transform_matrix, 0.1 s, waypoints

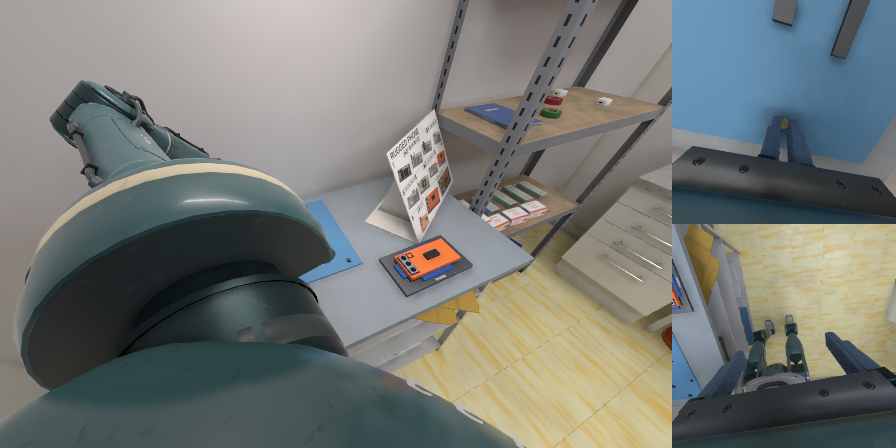R 328 -130 370, 0 0 -100, 0 -100 0, 110. L 91 724 25, 0 0 -100, -99 13 0, 11. Base. Head 58 43. Camera 73 70 564, 39 62 -68, 85 -53 0
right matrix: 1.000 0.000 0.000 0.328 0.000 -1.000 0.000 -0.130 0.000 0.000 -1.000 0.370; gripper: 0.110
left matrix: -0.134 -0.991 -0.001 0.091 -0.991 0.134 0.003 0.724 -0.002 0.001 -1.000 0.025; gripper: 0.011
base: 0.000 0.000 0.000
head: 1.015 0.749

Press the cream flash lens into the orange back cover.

left matrix: -0.128 -0.992 -0.001 0.091 -0.992 0.128 -0.005 0.724 0.005 0.000 -1.000 0.027; gripper: 0.000
head: 1.009 0.747
